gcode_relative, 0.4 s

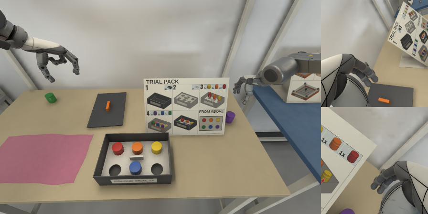R 702 -417 187, 0 0 -100, 100 0 0, 67, tips 12 9 134, 26 92 136, 7 93 135, -11 43 71. L 633 348 366, 0 0 -100, -71 71 0, 68, tips 12 -9 134, 26 -93 136, 6 -93 136, -11 -43 72. Base. Head -1 44. Camera 139 -2 666, 72 -2 -69, -2 -100 0

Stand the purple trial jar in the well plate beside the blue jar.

T1 G91 G1 X0.9 Y-0.1 Z-77.7 A0.0 B0.0 C0.0 S66.4
T2 G91 G1 X-0.3 Y-0.2 Z0.2
